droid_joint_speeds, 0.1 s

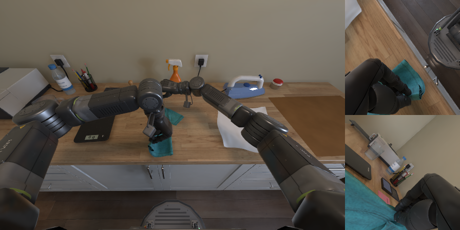R joints 65 15 -67 58 123 -39 -78, 608 74 1034, 28 53 -80, 9 82 57, 0, tips 14 37 125, 18 51 126, 3 50 125, -12 47 122, -28 49 109. L joints 75 27 -77 113 80 -95 -5, 344 75 1030, 0 53 -85, -3 85 53, 0, tips 14 -38 126, 22 -51 126, 4 -50 125, -13 -47 121, -28 -49 109. Torso joints 390. Base. Head 0 48. Camera 72 0 1481, 67 0 -74, 0 -100 0

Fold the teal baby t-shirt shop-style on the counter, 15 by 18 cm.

[0.01, 0.07, -0.07, 0.00, 0.15, 0.00, -0.11, 1.00, 0.000, 0.000, 0.000, 0.000, 0.000, 0.000, 0.000, 0.000, 0.000, 0.000, 0.000, 0.000, 0.000, 0.000, 0.000, 0.02, -0.13, -0.08, -0.04, -0.11, -0.04, 0.08, 1.00, 0.000, 0.000, 0.000, 0.000, 0.000, 0.000, 0.000, 0.000, 0.000, 0.000, 0.000, 0.000, 0.000, 0.000, 0.000, 0.002, 0.000, 0.000, 0.00, 0.00, 0.00]
